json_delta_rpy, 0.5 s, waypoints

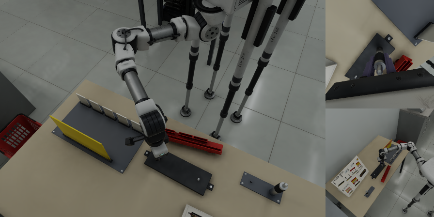R 718 233 79, 0 0 -100, -28 -96 0, 26. Base. Camera 882 501 869, -33 -43 -84, -76 64 -3

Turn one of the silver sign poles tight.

{"arm": {"position": {"x": -0.4, "y": -0.6, "z": -0.1}, "rotation": {"roll": -0.2, "pitch": -0.7, "yaw": -64.9}, "grip": 0.00}, "base": {"forward": -0.1, "left": 0.0, "turn_left": 0.0}}
